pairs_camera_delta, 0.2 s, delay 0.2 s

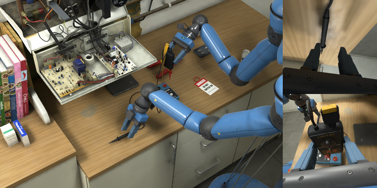R 137 -171 1991, -64 77 -6, -68 -53 51, 62. L -60 168 1874, -42 81 42, 56 59 -58, 42. Camera 2312, 1 -70 -72

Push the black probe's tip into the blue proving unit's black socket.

R: position x=+0 y=+0 z=+0 rotation rx=-0.1 ry=-0.1 rz=+0.0 grip=-10 | L: position x=-19 y=+16 z=+29 rotation rx=+0.5 ry=-0.1 rz=+0.1 grip=-14
